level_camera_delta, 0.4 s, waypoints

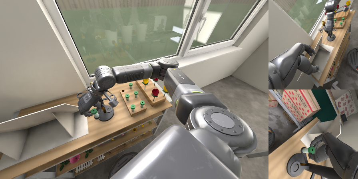R -211 416 237, -11 98 19, -82 2 -58, 22, tips 15 25 124, 24 62 126, 6 63 125, -10 43 56, -22 42 51. L -428 188 10, 0 100 0, -17 0 -99, 46, tips 15 -16 124, 24 -77 125, 6 -78 125, -10 -40 66, -21 -39 59. Base. Head -35 47. Camera 590, 0 73 69, 100 0 0

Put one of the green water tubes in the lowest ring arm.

R500542499500500500485t502510498i499494498m501496498r499499501l500500500 L500500500500500500501t500500500i500500500m500500500r500500500l500500500 B500500500
